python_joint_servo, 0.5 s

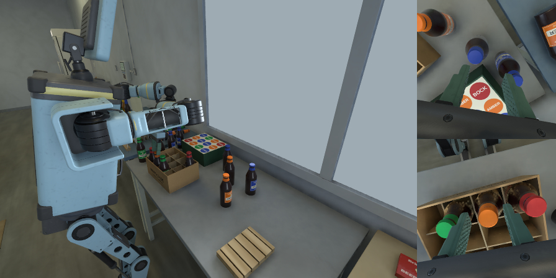R joints 104 3 -103 103 97 -76 97, 304 57 941, -18 0 -98, -1 100 0, 47. L joints 100 44 -87 85 85 -94 -8, 529 298 996, -5 7 -100, 76 65 1, 47. Torso joints 487. Base. Camera -25 -883 1444, 54 73 -42, 80 -60 -3
right.servo_j([1.809, 0.060, -1.804, 1.791, 1.685, -1.322, 1.687])
right.gripper.move(0.047)
left.servo_j([1.743, 0.769, -1.518, 1.486, 1.492, -1.648, -0.147])
left.gripper.move(0.047)
torso.move(0.487)
base.move(0.000, 0.000, 0.000)

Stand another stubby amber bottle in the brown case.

right.servo_j([1.896, 0.270, -1.737, 1.923, 1.751, -1.402, 1.615])
